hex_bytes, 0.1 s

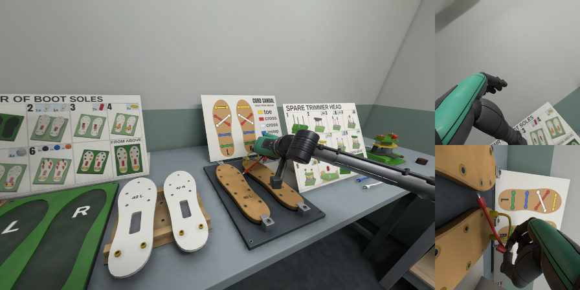R 198 250 490, 43 62 65, -78 -11 62, 0, tips 16 38 106, 19 52 108, 7 45 63, -10 43 55, -22 42 51. L -278 -129 202, -11 66 75, 9 76 -65, 96, tips 15 12 123, 21 -106 124, 4 -106 125, -13 -107 122, -28 -104 102. Base. Head -8 6. Camera 325, 2 40 92, 100 -4 0

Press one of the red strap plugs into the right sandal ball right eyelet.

7F77FC817800800800FFF8027F480D7F880D80D800800800800800800800800800800800800800800800000800800800800800800800800800800800800800800800800800800800800
